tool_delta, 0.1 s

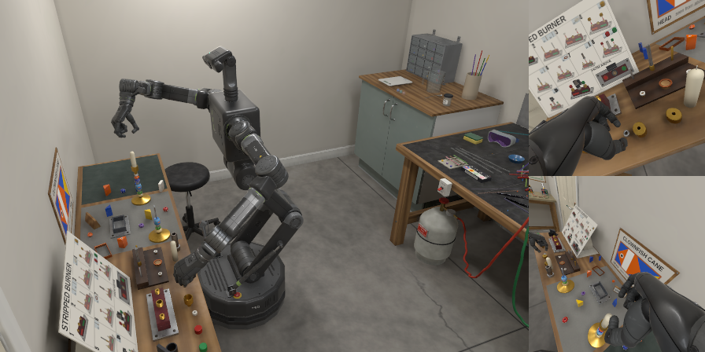R -596 759 1628, 28 94 -20, -57 0 -82, 22, tips 16 21 106, 17 72 108, 6 43 74, -10 40 66, -22 39 60. L -292 1053 1064, -14 98 16, 90 6 42, 12, tips 15 -28 125, 15 -66 126, 6 -44 74, -10 -40 66, -21 -39 59. Base. Camera 1943, -1 51 86, 100 1 0

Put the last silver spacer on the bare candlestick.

R500500500500500500501t500500500i500500500m500500499l500500500 L500501499502504490501t500500500i500500500m500500500r500500500l500500500 B500500500
